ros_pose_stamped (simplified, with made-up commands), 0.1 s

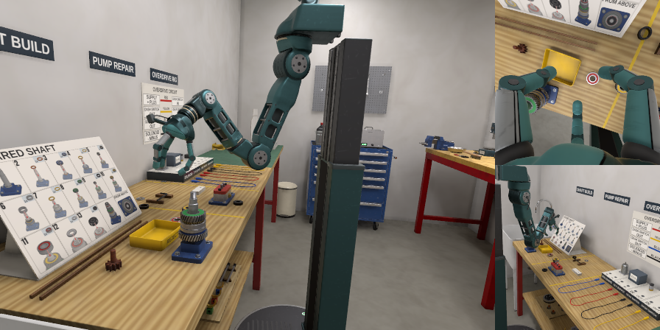R 464 219 198, 29 17 -94, -39 -88 -28, 73, tips 0 -45 153, 39 22 152, -39 22 152. Base. Camera 209 1095 381, 1 -98 -19, -100 -2 4
pose: {position: {x: 0.4639, y: 0.2188, z: 0.1978}, orientation: {x: -0.961, y: 0.217, z: -0.126, w: 0.116}}
gripper: {position: 0.0732}
thumb: {thumb_x: 0.0000, thumb_y: -0.0451, thumb_z: 0.1527}
index: {index_x: 0.0389, index_y: 0.0225, index_z: 0.1523}
middle: {middle_x: -0.0387, middle_y: 0.0223, middle_z: 0.1520}
base: {forward: 0.0000, left: 0.0000, turn_left: 0.000}

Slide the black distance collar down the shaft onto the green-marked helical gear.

pose: {position: {x: 0.4966, y: 0.1728, z: 0.1819}, orientation: {x: -0.946, y: 0.275, z: -0.136, w: 0.107}}
gripper: {position: 0.0734}
index: {index_x: 0.0380, index_y: 0.0220, index_z: 0.1524}
middle: {middle_x: -0.0387, middle_y: 0.0222, middle_z: 0.1520}
